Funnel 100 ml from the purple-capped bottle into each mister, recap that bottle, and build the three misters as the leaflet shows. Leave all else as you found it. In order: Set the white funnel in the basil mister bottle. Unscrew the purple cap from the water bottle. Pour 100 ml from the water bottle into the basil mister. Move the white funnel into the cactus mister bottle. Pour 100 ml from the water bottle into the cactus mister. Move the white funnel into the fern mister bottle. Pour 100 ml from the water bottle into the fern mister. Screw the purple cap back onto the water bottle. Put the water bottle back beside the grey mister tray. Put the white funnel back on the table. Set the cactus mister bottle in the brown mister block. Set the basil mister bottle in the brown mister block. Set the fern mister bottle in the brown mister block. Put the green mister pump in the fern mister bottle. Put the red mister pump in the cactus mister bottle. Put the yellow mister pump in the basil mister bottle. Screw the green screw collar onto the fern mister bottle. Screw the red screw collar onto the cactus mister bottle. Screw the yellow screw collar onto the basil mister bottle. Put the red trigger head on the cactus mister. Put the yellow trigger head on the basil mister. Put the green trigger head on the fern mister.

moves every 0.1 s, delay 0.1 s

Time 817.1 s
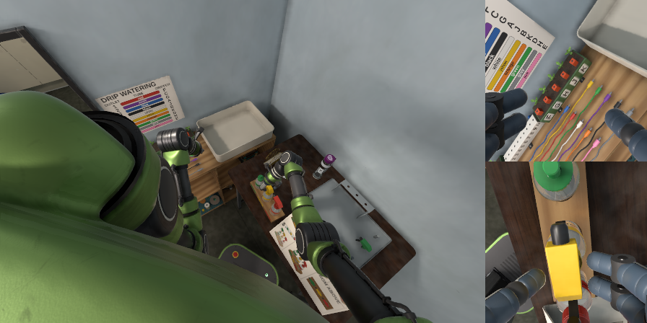C558 R534722346500600500591500541035t500473645i512526646m488526647e552642269 L439659374468562571572565476066t500542645i512459647m488459646e458657265

hold
hold
hold
hold
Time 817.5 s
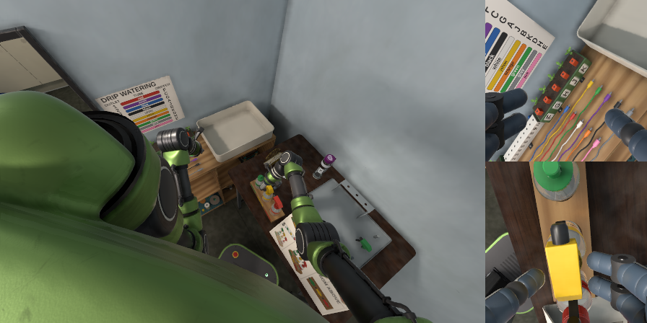C558 R534722345500600500591500541036t500473646i512526646m488526647e552642269 L439659374468562571572565476066t500542645i512459647m488459646e458657265

hold
hold
hold
hold
